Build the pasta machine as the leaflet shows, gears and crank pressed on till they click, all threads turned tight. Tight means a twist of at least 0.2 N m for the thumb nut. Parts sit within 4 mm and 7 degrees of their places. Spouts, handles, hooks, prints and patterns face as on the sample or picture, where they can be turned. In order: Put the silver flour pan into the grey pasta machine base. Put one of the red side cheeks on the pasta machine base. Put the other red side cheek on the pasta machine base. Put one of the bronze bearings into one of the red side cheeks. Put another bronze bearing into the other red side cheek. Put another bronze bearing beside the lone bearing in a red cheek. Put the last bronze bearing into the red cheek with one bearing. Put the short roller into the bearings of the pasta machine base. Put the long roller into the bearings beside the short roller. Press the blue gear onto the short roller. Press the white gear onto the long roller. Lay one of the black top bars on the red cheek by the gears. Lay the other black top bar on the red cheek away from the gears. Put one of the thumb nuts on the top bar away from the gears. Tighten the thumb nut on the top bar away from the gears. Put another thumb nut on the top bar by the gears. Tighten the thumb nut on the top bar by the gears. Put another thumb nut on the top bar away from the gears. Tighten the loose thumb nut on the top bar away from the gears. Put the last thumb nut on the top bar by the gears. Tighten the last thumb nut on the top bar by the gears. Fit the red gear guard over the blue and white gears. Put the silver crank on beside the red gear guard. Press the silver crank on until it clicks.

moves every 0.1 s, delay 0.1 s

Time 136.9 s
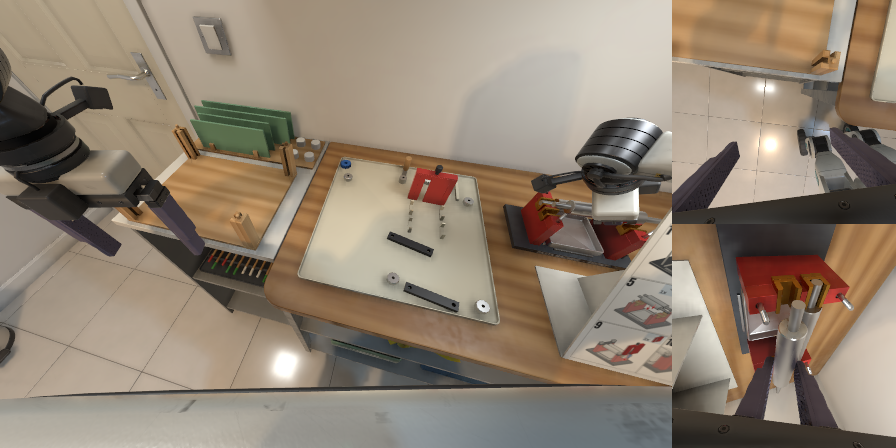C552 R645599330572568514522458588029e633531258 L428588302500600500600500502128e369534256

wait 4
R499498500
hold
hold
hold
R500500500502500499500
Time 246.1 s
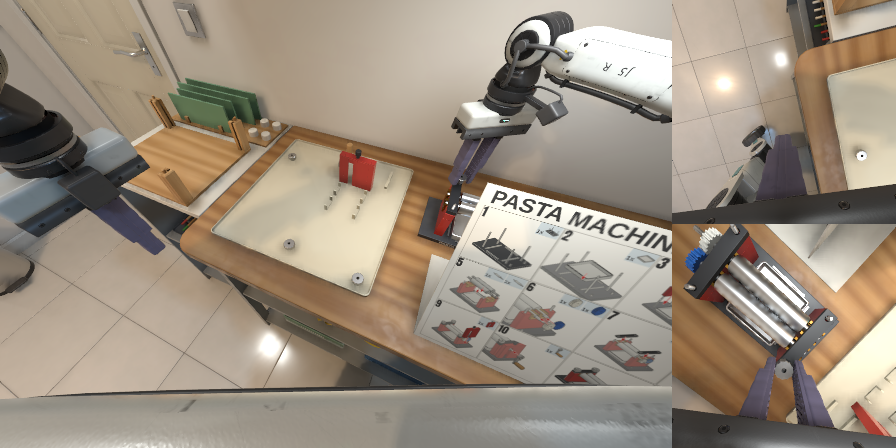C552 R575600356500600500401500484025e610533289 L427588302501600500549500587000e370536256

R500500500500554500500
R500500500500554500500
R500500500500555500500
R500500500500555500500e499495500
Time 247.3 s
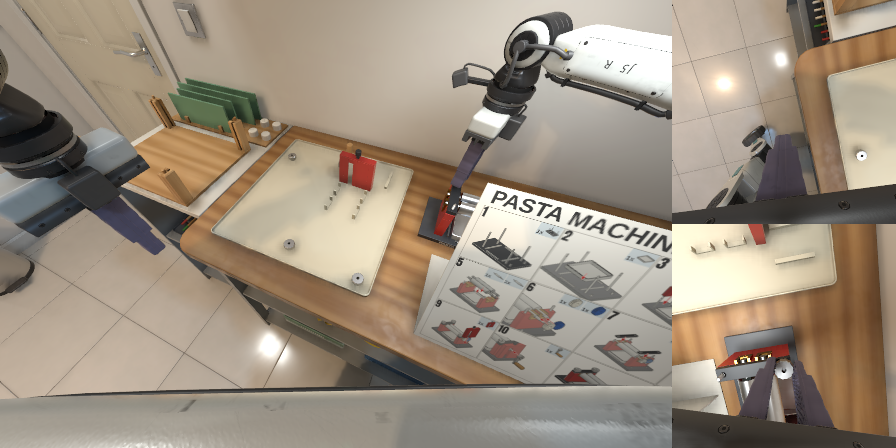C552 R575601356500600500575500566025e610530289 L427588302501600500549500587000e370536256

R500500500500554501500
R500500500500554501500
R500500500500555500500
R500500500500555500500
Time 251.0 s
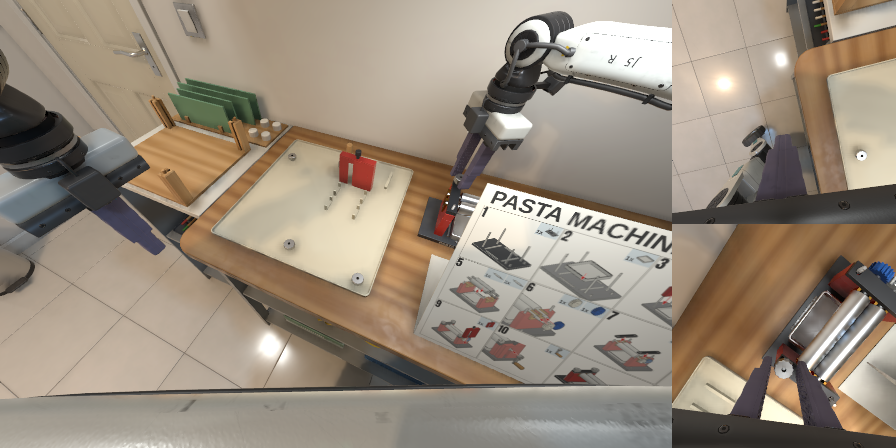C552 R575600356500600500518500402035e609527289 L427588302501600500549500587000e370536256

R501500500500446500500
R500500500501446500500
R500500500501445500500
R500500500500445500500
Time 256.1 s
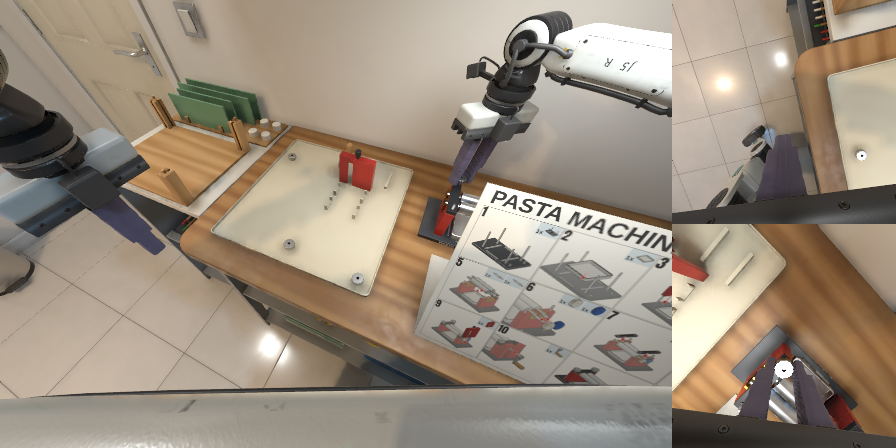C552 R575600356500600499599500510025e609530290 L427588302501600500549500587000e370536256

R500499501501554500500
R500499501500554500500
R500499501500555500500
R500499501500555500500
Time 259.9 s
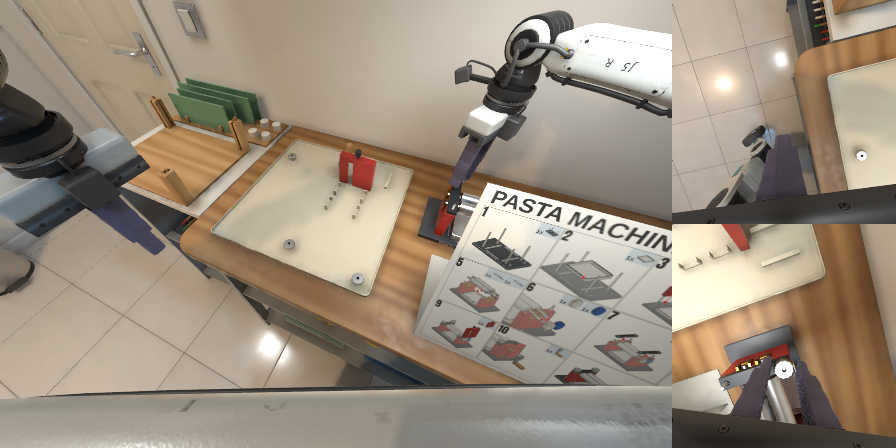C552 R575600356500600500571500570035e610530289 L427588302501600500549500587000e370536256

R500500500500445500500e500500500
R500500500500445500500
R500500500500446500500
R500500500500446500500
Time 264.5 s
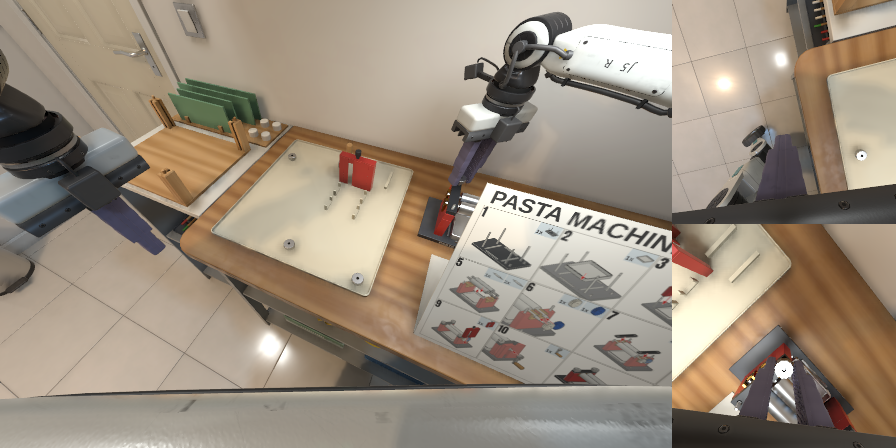C552 R575601356501600500599499517025e609529290 L427588302501600500549500587000e369536256

R500500501500553500500
R500500501500554500500e500495498
R500500501500554500500
R500500500500542500500
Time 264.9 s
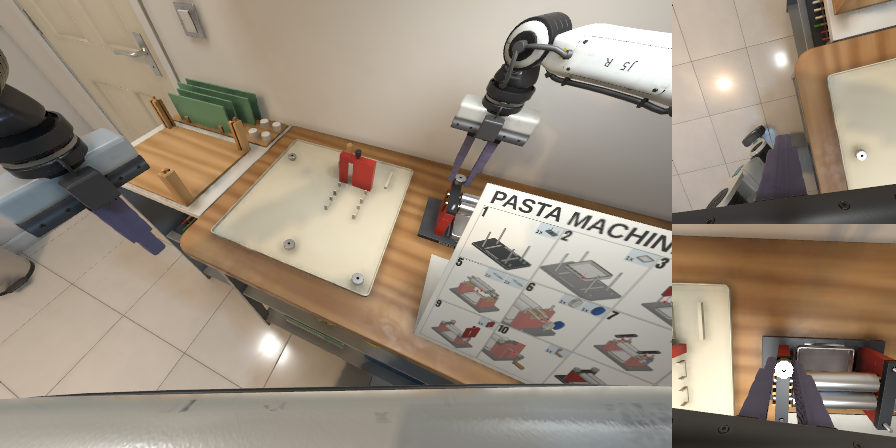C552 R575601356500600500580500441025e609528290 L427588302501600500549500587000e369536256

R499500500500521500500
hold
hold
R500500500500513500500
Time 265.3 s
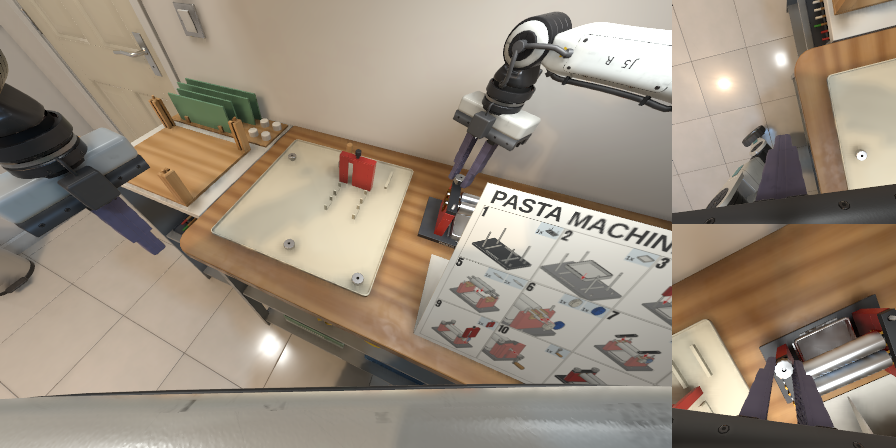C552 R575601356500600500553499415024e609528290 L427588302501600500549500587000e370536256

R500500500500523500500
R500500500500517500500
R500500501500507500500
hold
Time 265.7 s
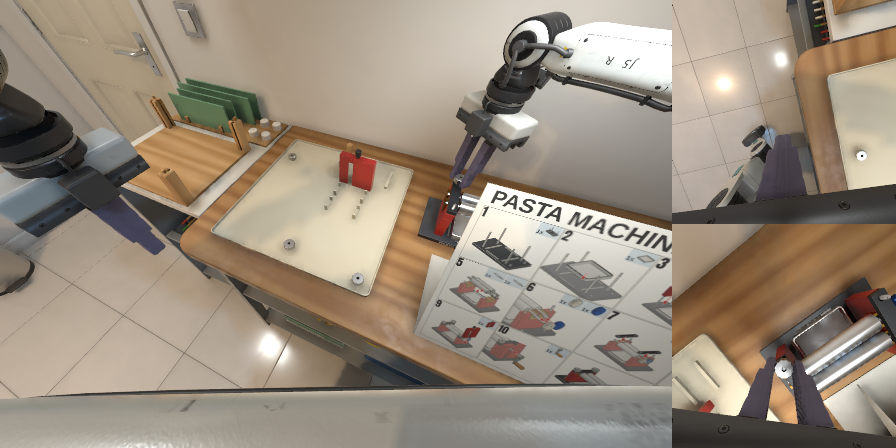C552 R575601356500600500536499407025e609528289 L427588302501600500549500587000e370536256

hold
R500500500500501500512
hold
hold
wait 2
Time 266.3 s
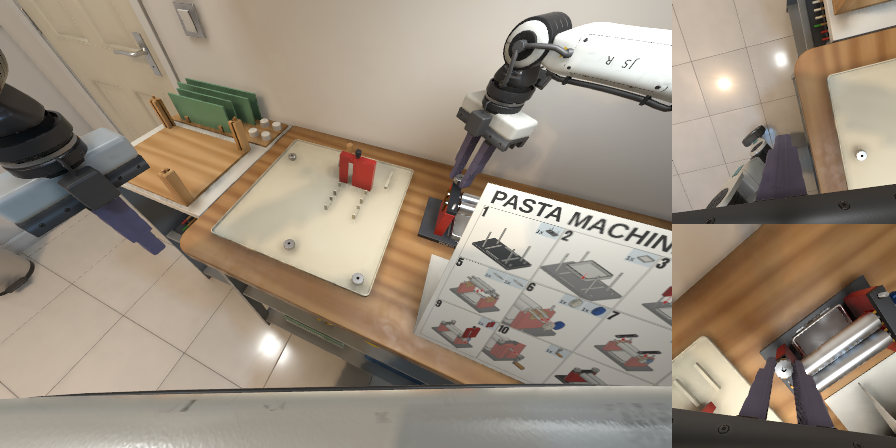C552 R575601356500600500534499406026e609528290 L427588302501600500549500587000e370536256

hold
hold
hold
R500492500 L505503503500500500540
R500482500 L512507506500500500540
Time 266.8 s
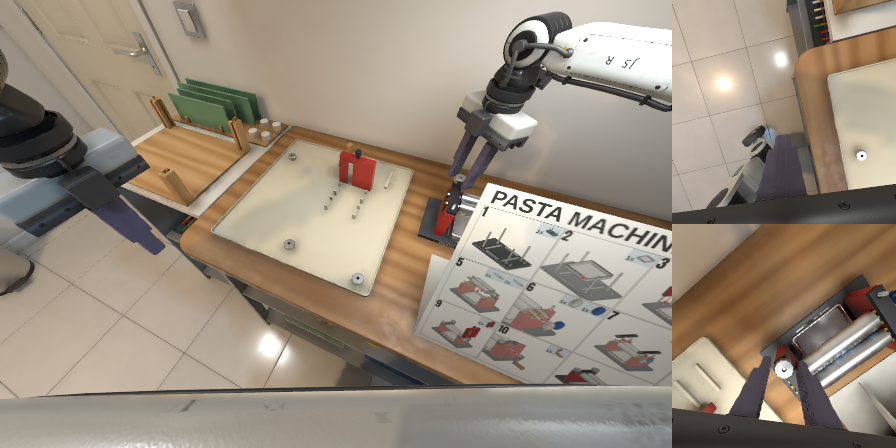C552 R575600356500600499533499406037e609528290 L428588302501600500549500587000e370536256

R499468498 L523512511500499500540
R497457495 L531516515500499500540
R493453489 L536519518500499500522
R489454482e502477490 L539520519500498500500
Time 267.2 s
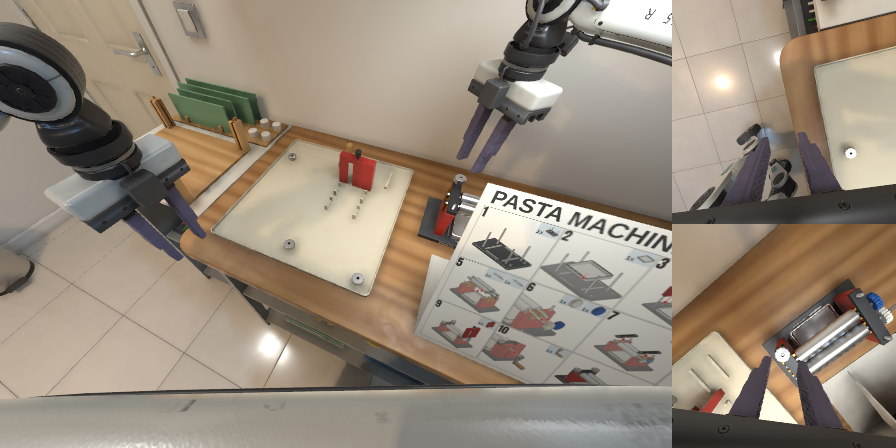C552 R574587355500600500533500406037e609523288 L437593307500600499548500588040e374537266

R486458475500500500500 L539521520
R482464469 L539520520501499500500
R478471464 L539520519501498500500
R476476460 L539520520e530506526
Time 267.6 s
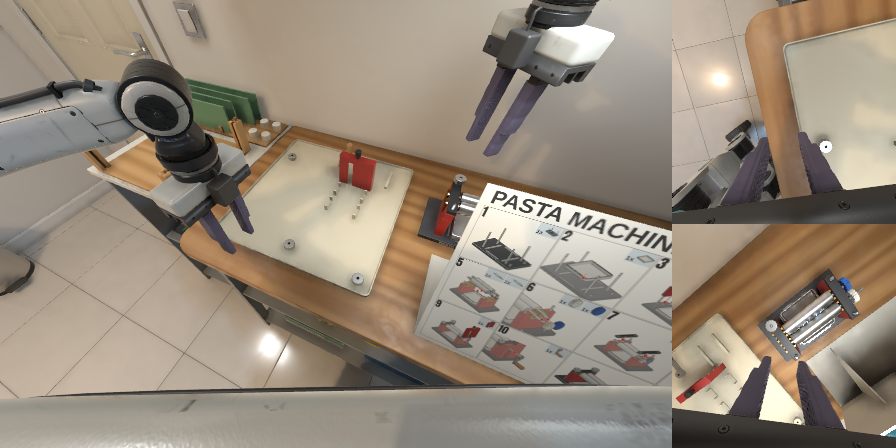C552 R566567342500600501533501406037e611514284 L456603316500600499546501589041e387541282

R475480458 L536520519501499499500
R474483458 L534518517501499499500
R474484457 L525513513501499500500
R474483457 L515508508
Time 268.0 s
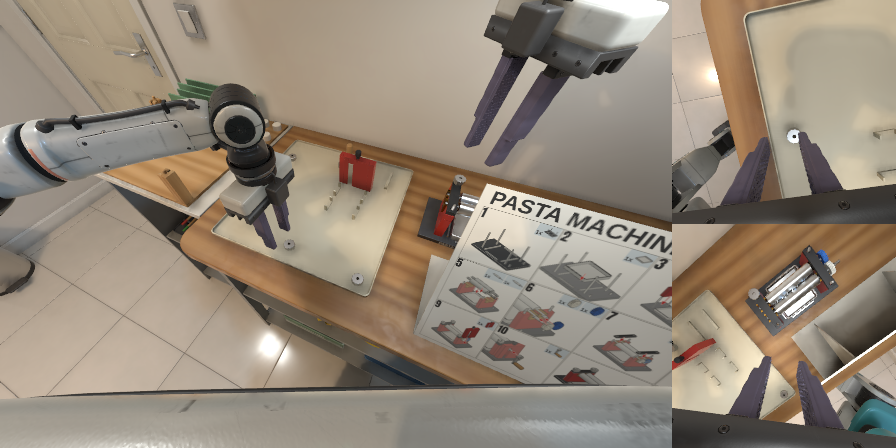C552 R555559324501600501533501406037e613509279 L472612324500600499544501590041e401545293

R474483457 L507503504
R473484457
R473486457e491482494
R474492458
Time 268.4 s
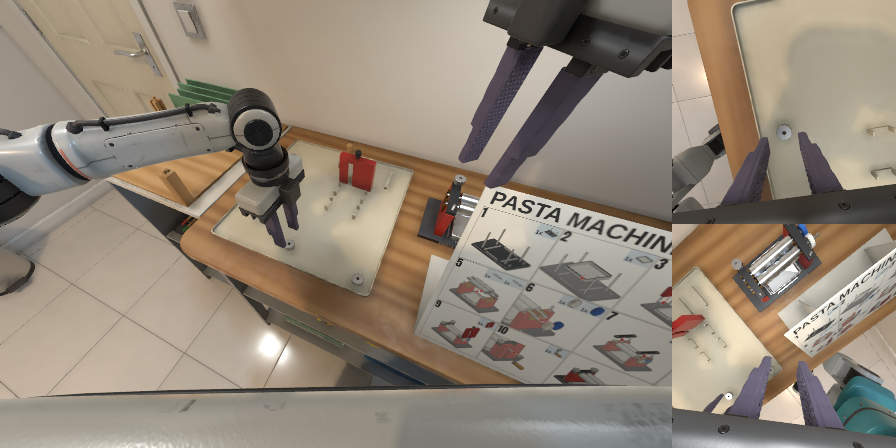C552 R544552305501600501533501406037e611503277 L474613326500600500544500590041e406546295

R478511464
R483531474 L500500500
R491544486
R496546496
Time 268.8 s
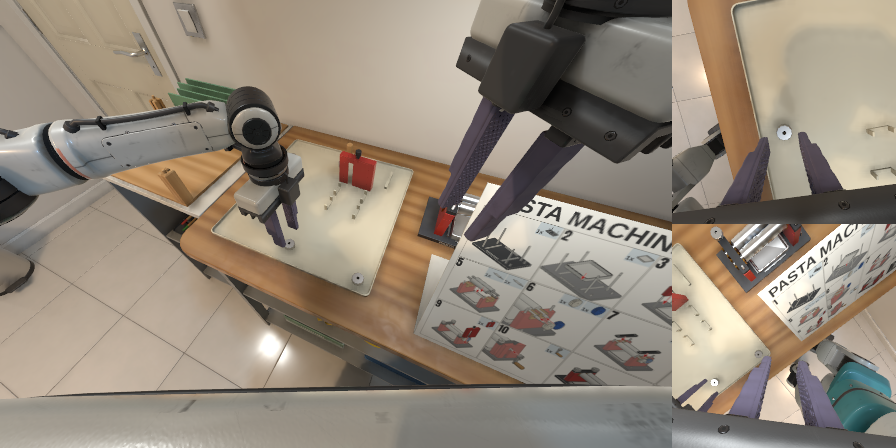C552 R536559292501600501533501406037e609499276 L474613326500600500544500590041e406546295

R499536499
R500522500
R500510500
hold
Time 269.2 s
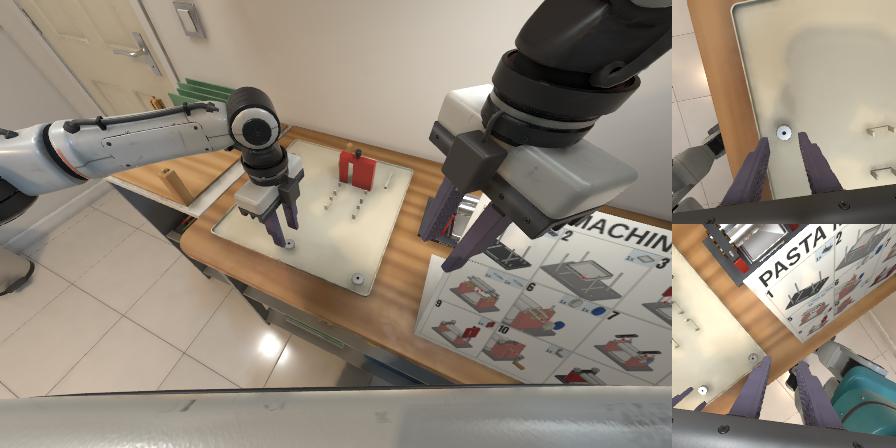C552 R536572291500600500533500406037e610504279 L474613326500600500544500590041e405546295

R500500500
R500500500
L500501500
L499507501
L498514502
L498521501
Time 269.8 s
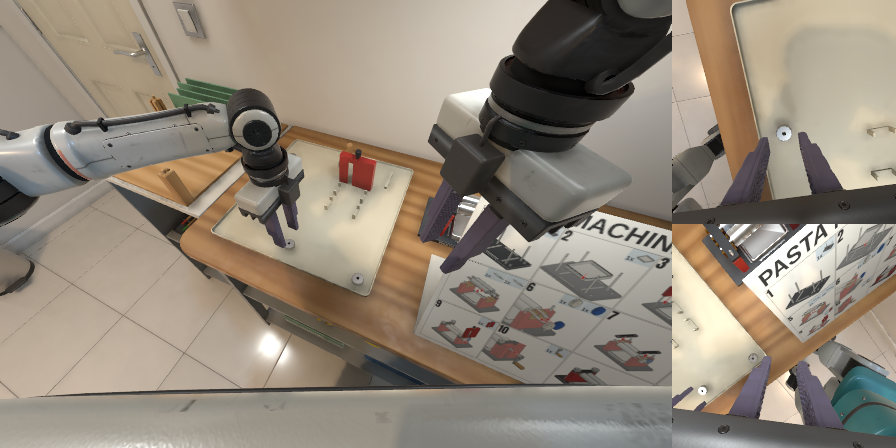C552 R536573291500600500533500406037e610505279 L474614326500600500544500590041e405547295

L499525500
L500521500e500507499
L501514501
L500506500
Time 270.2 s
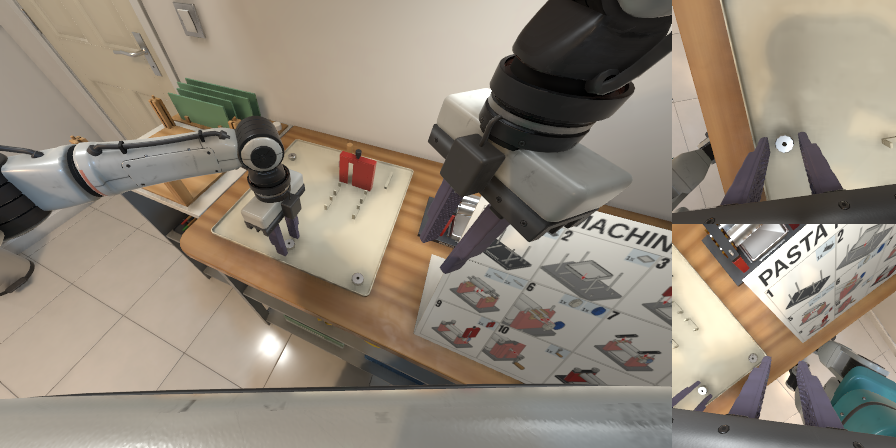C552 R536573291500600500533500406037e610505279 L474623326500600500544500590041e406551295

L500502500
L500500500
hold
L500500500500500500460
hold
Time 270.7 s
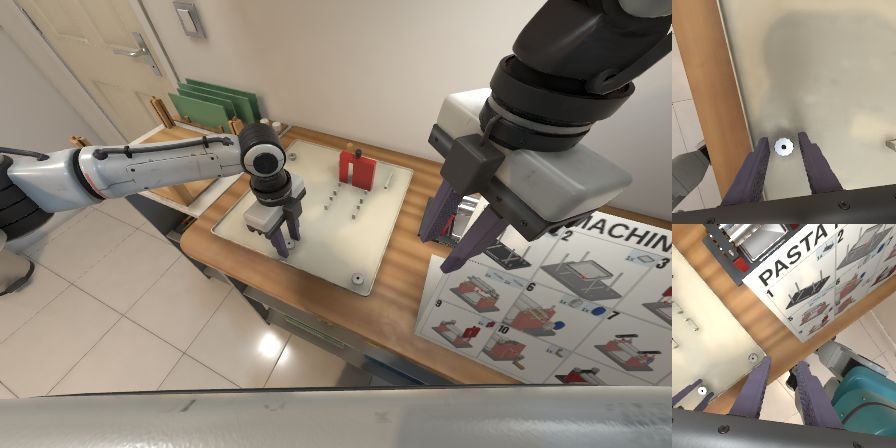C552 R536573291500600500533500406037e610505279 L474625326500600500544500590041e406551295

hold
hold
hold
hold
L500492500
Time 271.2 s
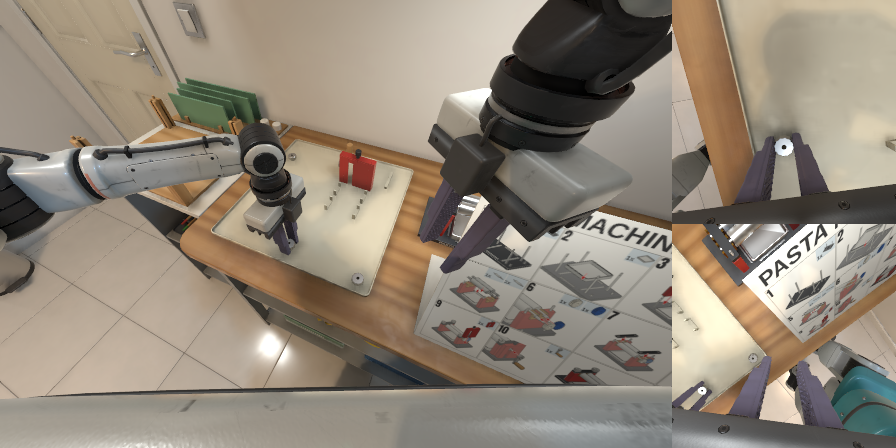C552 R536573291500600500533500406037e610505279 L474626326500600500544500590024e406551295

L500483501500499500500
L502471505500497500500
L505464511499494500500
L509464521500488500500
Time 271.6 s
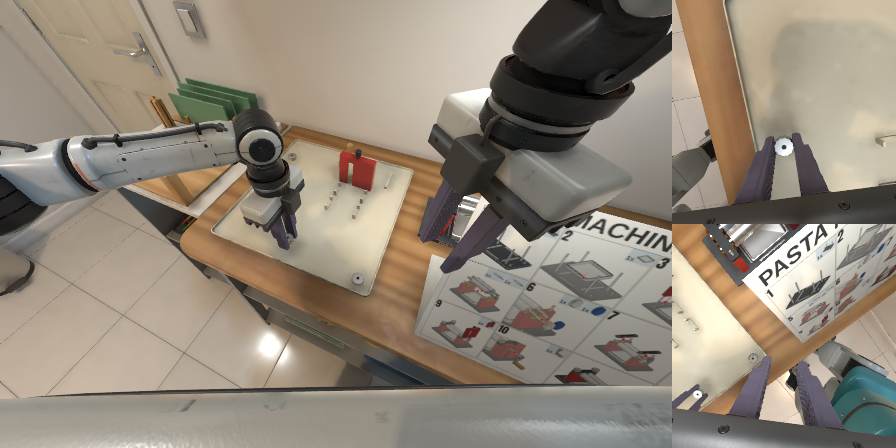C552 R536573291500600500533500406037e610505279 L474618327500600500542500591024e406548295

L512470528500484500500
L513472531500483500500e524482511
L513472531500483500500
L513472531501483500500
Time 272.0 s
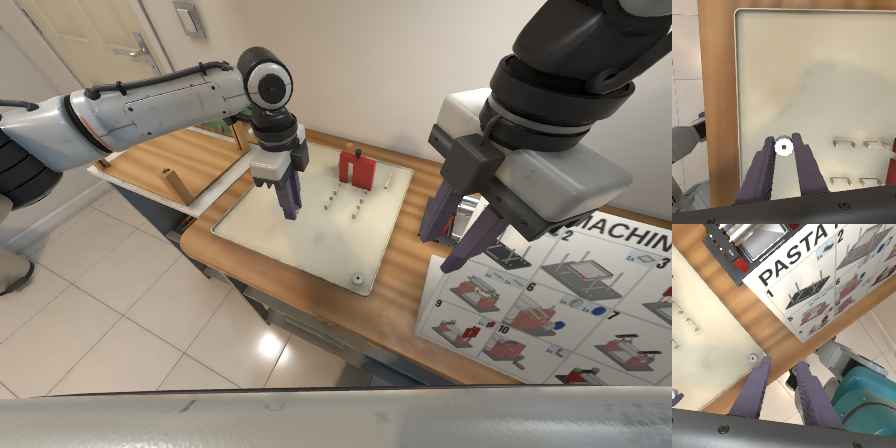C552 R536572291500600500533500406037e610505279 L479604338500600499521501598024e415541300

L512473531501483500500
L512474531501483500500
L511476528501484500500
L508482521501488501500
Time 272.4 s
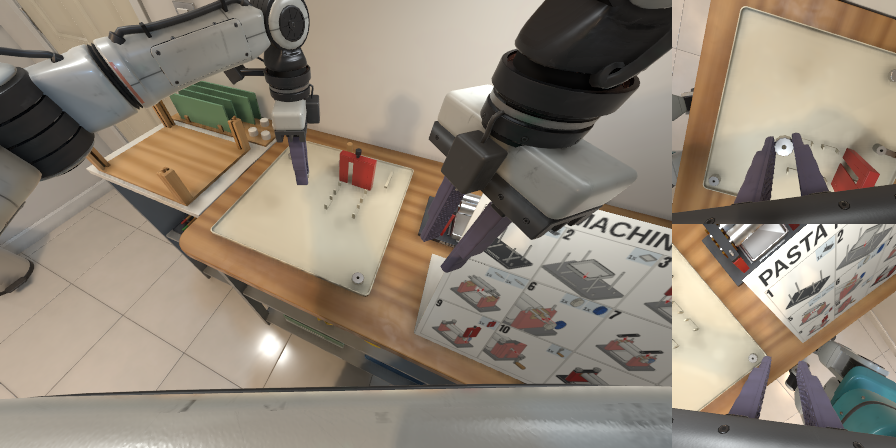C552 R536572291500600500533500406037e610505279 L484591352500600499495501600024e428534303

L505489513501493501500
L502495507501497500500
hold
L500500500
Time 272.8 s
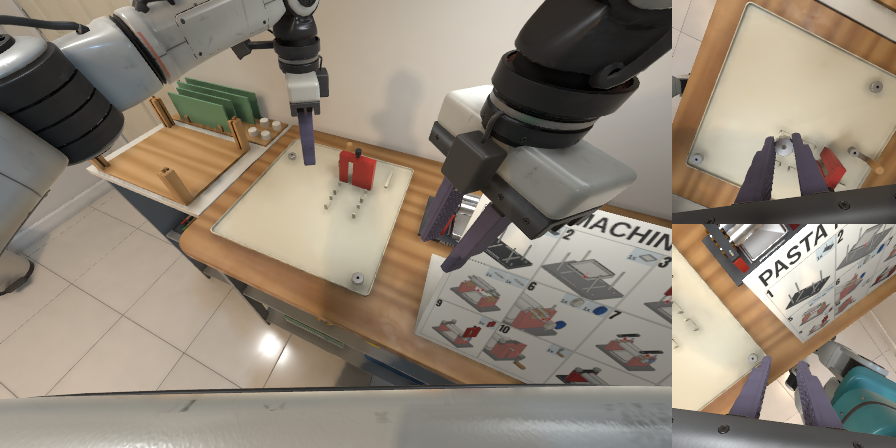C552 R536572291500600500533500406037e610505279 L487586358500600499483500598024e437531304

hold
L500500500
B500500495
B500500485
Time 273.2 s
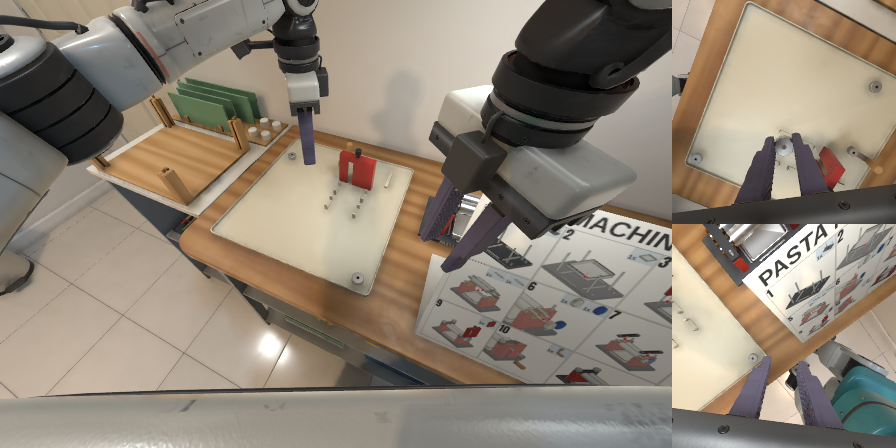C552 R536572291500600500533500406037e610505279 L487586358500600500483500598024e436531304

B500500474
L502500500 B500500464
R501500500 B500500454
B500500446
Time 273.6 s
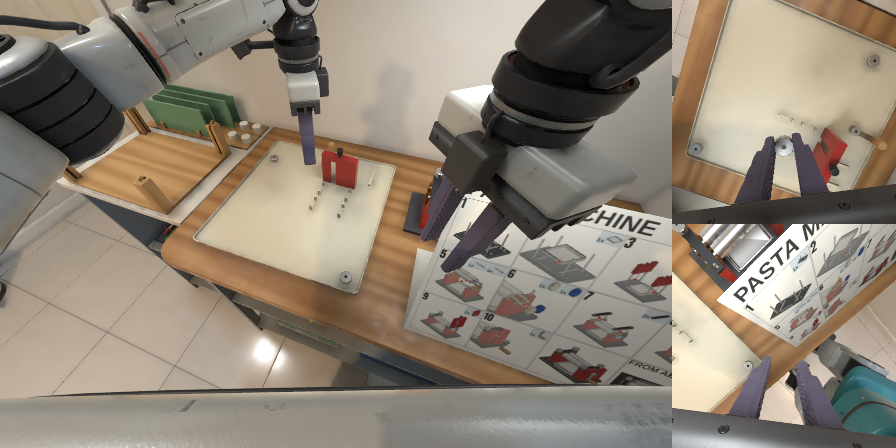C552 R536572291500600500533500406037e609505281 L487586358500600500483500598024e435531303

B500500439
L501499500 B500500433
B500500428
R501500499 B500500424
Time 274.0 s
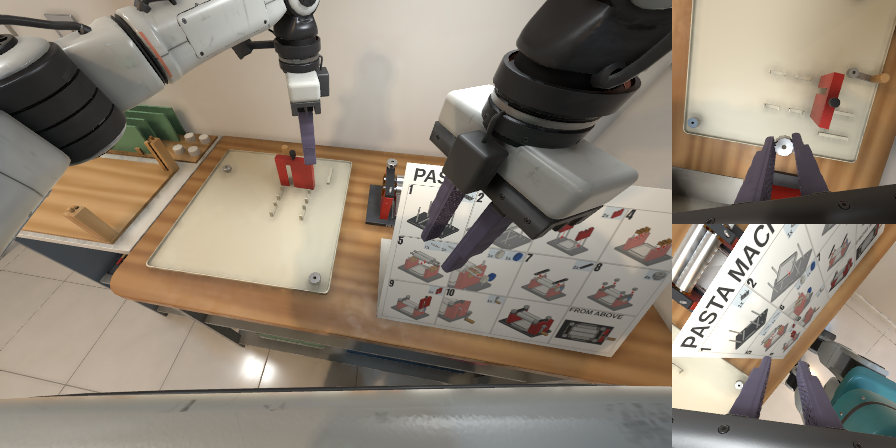C552 R536572291500600500533500406037e610505279 L487586358500600499483501598024e437531304

L501500500 B500500422
B500500422
B500500423
B500500425
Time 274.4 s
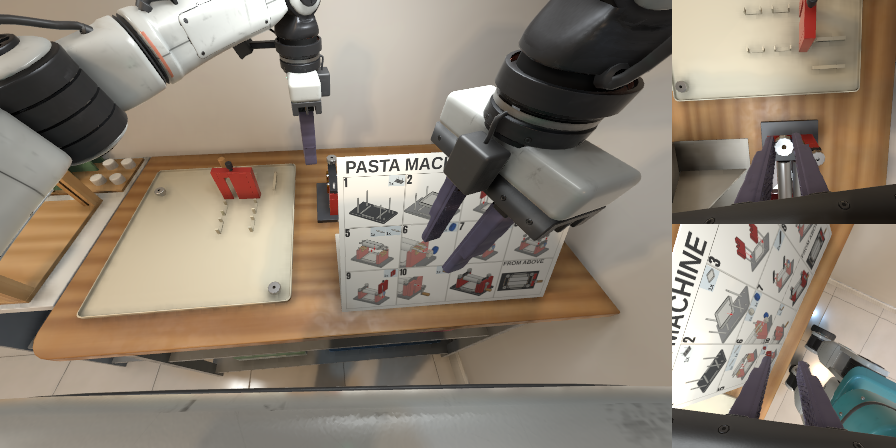C552 R536572291500600500533500406037e608505282 L487586358500600499483501598024e435531302

B500500429
B500500435
B500500442
R499500500 L499500500 B500500449
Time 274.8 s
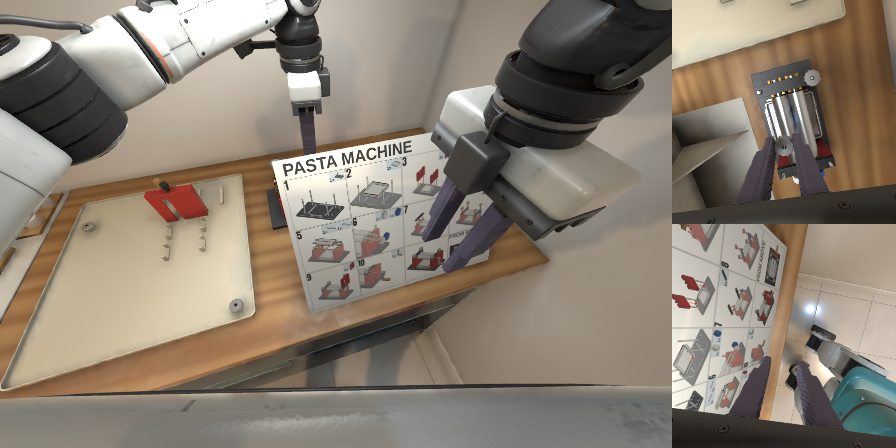C552 R536572291500600500533500406037e609505281 L487586358500600499483500598024e435531302

B500500458
L499500500 B500500468
B500500478
R499500501 L499500500 B500500488
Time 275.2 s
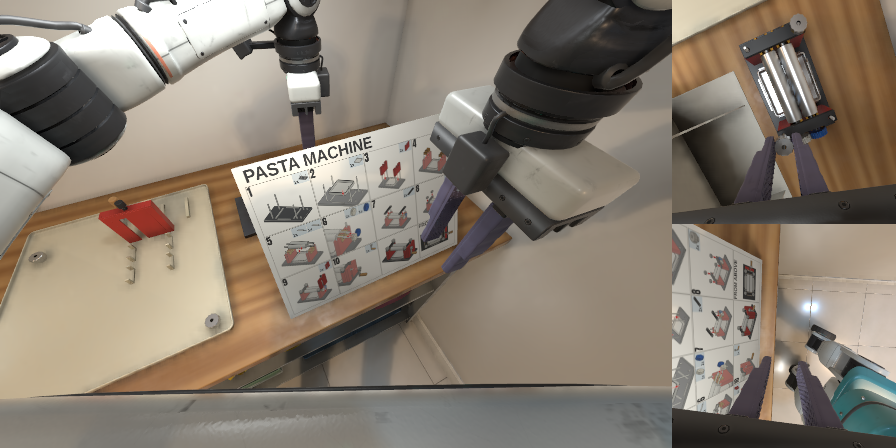C552 R536572291500600500533500406037e609505280 L487586358500600500483500598024e436531303

Re499496500 L498500499
hold
hold
hold
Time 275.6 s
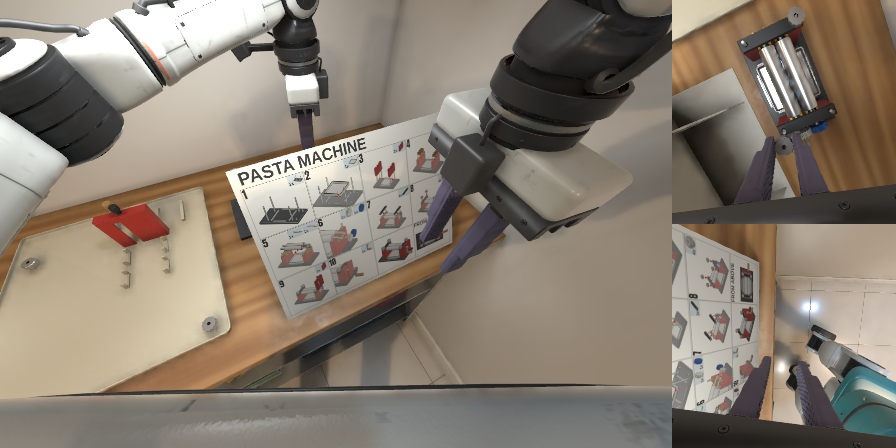C552 R536573291500600500533500406037e610504279 L487587358500600500483500598024e436531304

hold
hold
L501503500
L502506500
L501508500
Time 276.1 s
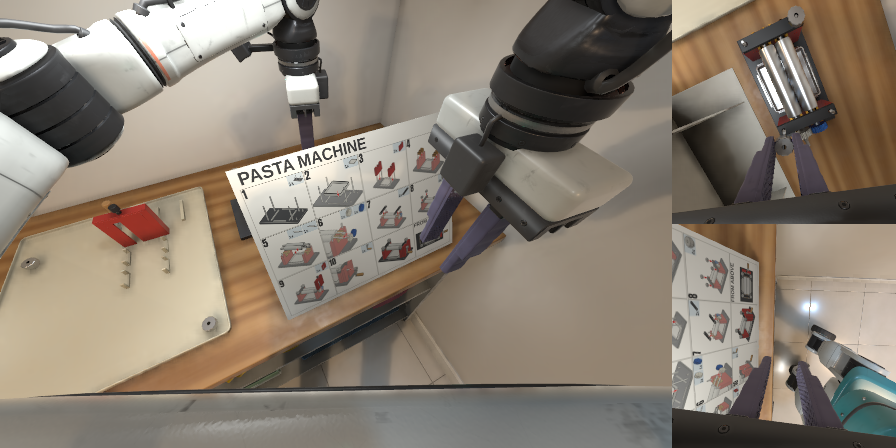C552 R536573291500600500533500406037e610504279 L487587358500600500483500598024e436531304

L500507501
L500504500
hold
L500500500
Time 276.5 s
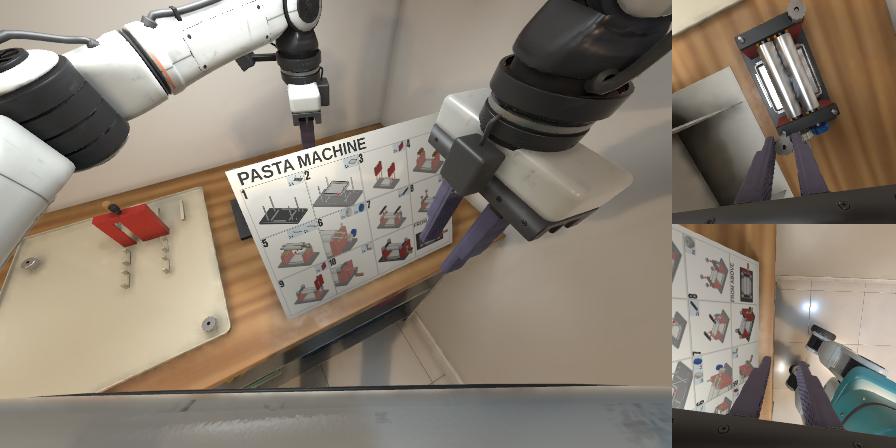C552 R536573291500600500533500406037e610504279 L487590358500600500483500598024e436533304

hold
L500501500
L499506500
L499512500
L499516500
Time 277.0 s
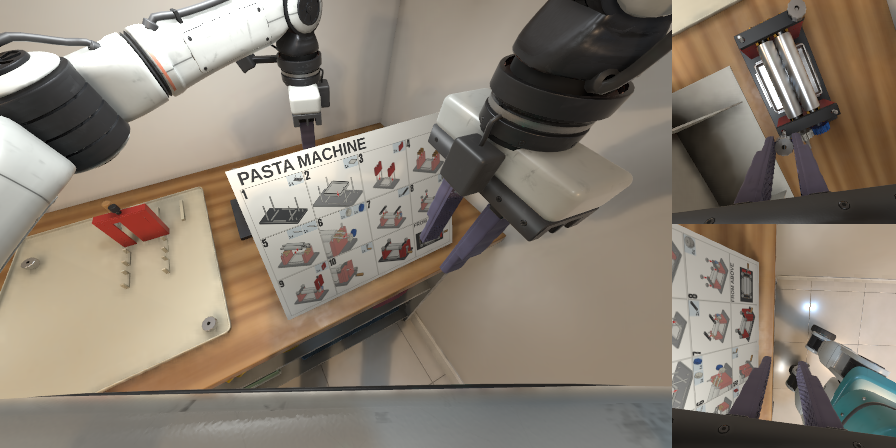C552 R536573291500600500533500406037e610504279 L487591358500600500483500598024e436534304

L500516500501500500500
L500514500
L500511500
L500508501
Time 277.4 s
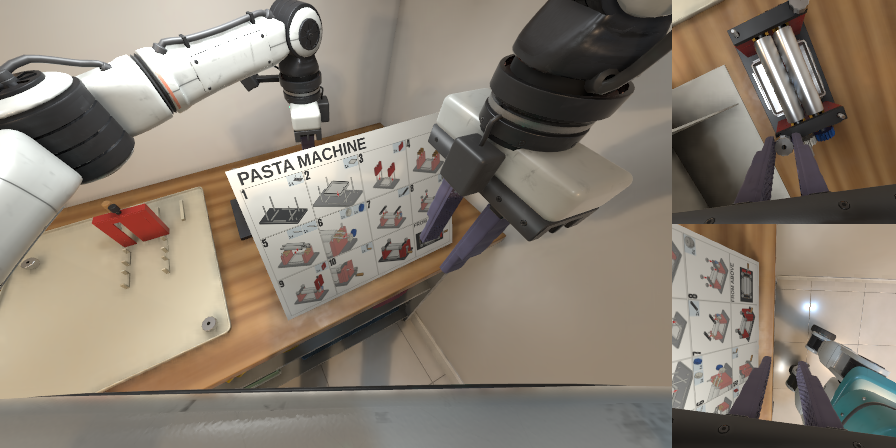C552 R536573291500600500533500406037e610504279 L487598358500600500483500598024e435537304

L500507500
hold
hold
L500502500500522500500
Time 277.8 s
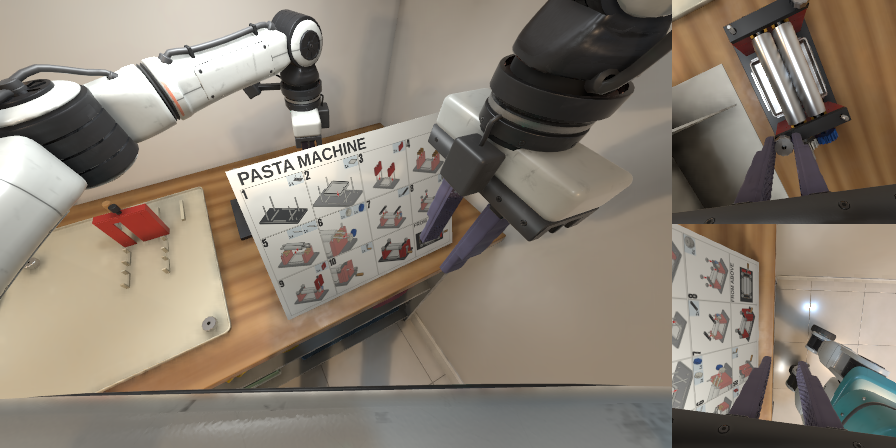C552 R536573291500600500533500406037e610504279 L487600358500600500483500598024e435539304

L500502500500543500500e500499500
L500502500500551500500
L500502500500552500500
L500502500500552500500
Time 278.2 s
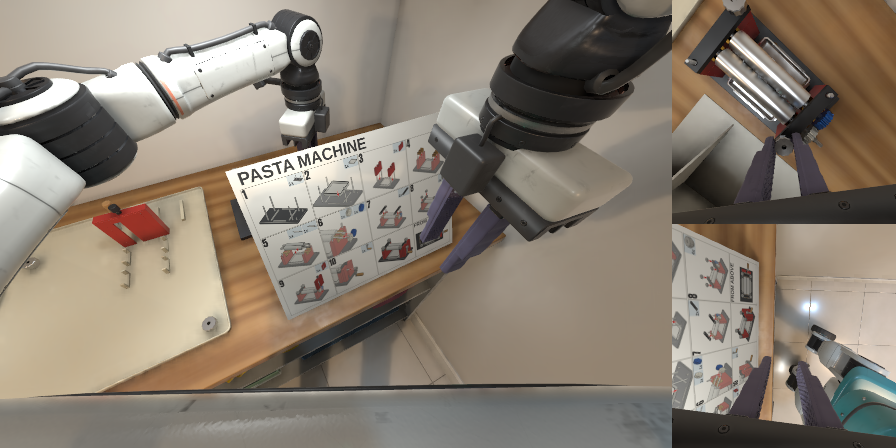C552 R536573291500600500533500406037e610504279 L487600358500600500523500597024e435538304

L500502500500552500500e499498499
L500502500500552500500
L500502500500552500500
L500502500500552500500
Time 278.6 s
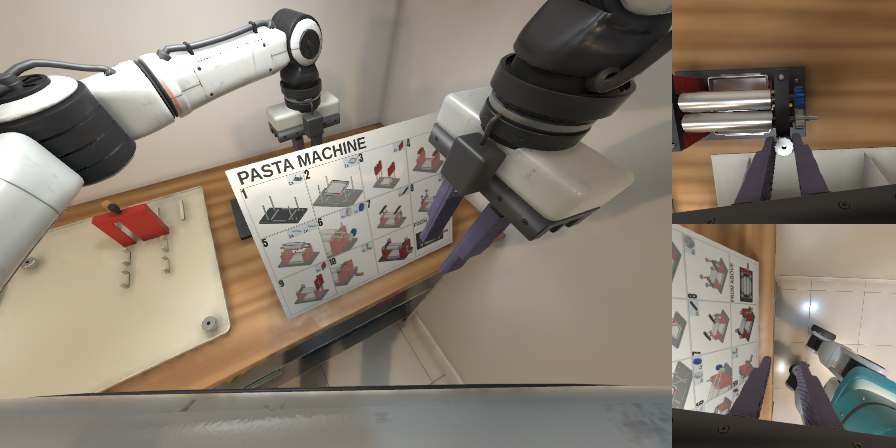C552 R536572291500600500533500406037e610504279 L487600358500600500590500544024e435538304

L500502500500552500500e500499500
L500502500500552500500
L500502500501553500500
L500502500501552500500
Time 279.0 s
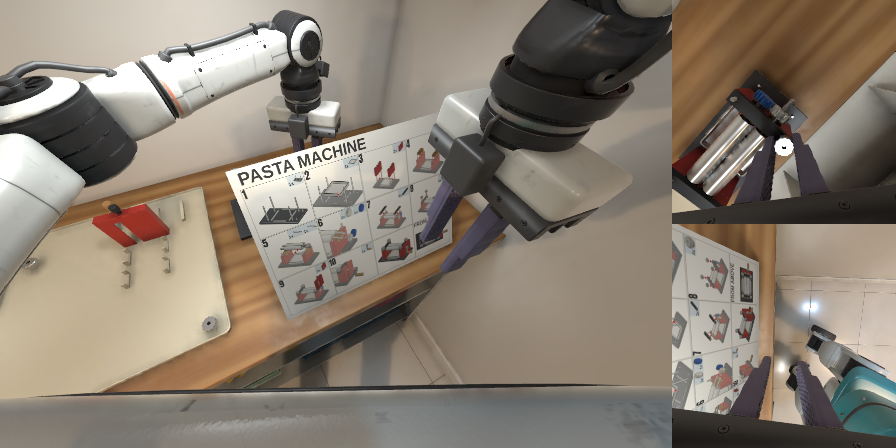C552 R536573291500600500533500406037e610504279 L487600358500600500597500477024e435538304

L499502500500552500500e500498500
L499502500500552501500
L499502500500552501500
L499502500500552500500
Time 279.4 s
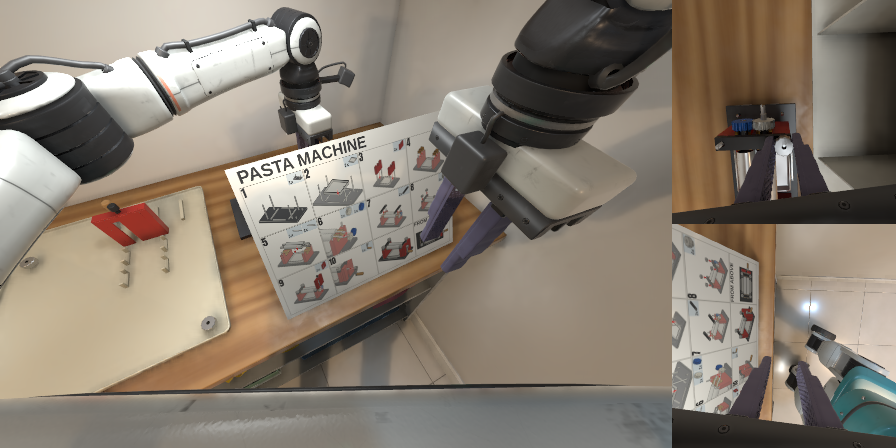C552 R536572291500600500533500406037e610504279 L487600358500600500544500410024e435537304

L499501500501552500500
L499501500501552501500e500499501
L499501500501552501500
L499501501501551500500
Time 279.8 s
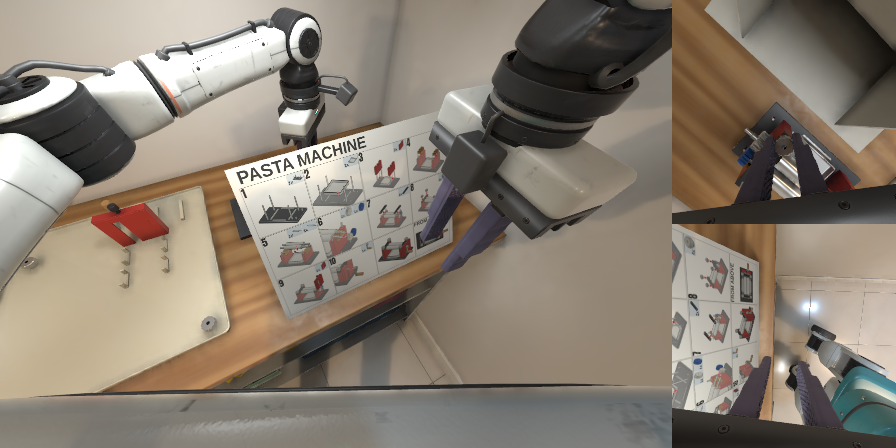C552 R536572291500600500533500406037e610504279 L487600358500600500467500405024e434538304

L499501501500551500500e501498500
L499501501500551500500
L499501501501551500500
L499501501501552500500
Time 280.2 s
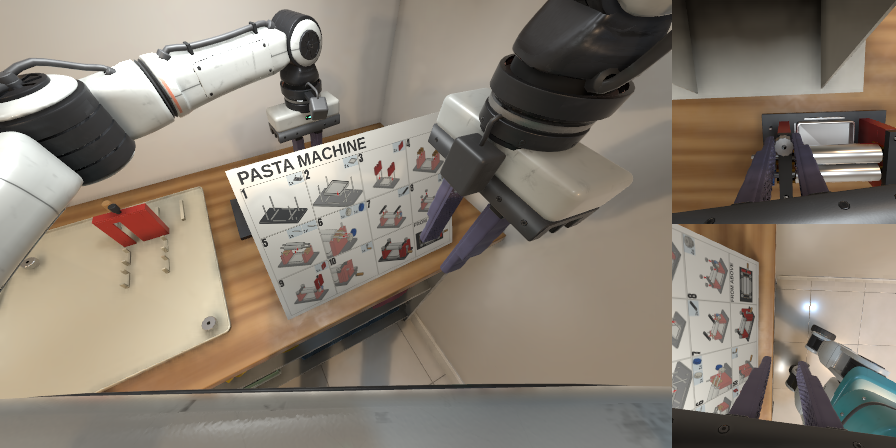C552 R536573291500600500533500406037e610504279 L487600358500600500415500447024e435538304

L500501501501552500500e499497500
L500501501501551500500
L500501501501547500500
L500501501500530500500
